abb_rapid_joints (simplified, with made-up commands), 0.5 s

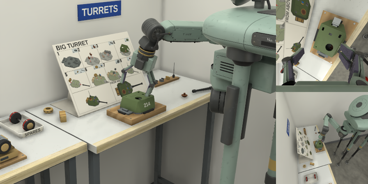R joints 61 109 -65 130 -75 86 137, 611 76 117, 29 7 -95, -84 -45 -29, 104. Torso joints 591. Base. Camera -461 989 612, 71 -61 -34, -65 -76 2
MoveAbsJ [61.2,109.1,-65.3,130.4,-74.9,86.5,137.2], v10, fine, tool0;
g_MoveTo 103.6;
Set_torso [591.2];
Set_base [0.0,0.0,0.0];

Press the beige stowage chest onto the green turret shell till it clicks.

MoveAbsJ [57.1,108.7,-64.0,133.1,-81.0,83.3,123.7], v100, fine, tool0;
g_MoveTo 98.6;
Set_base [0.0,-0.1,0.0];
